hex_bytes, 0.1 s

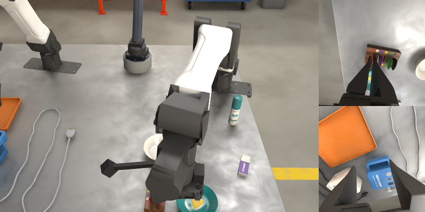R -437 502 588, 0 100 1, 98 0 -21, 75. L -5 577 358, -1 100 -1, 10 1 100, 7. Camera 618, 1 66 75, 100 -1 0

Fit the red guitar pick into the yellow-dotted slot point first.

8008008008008008000007FF8077FF7F97FE800E73
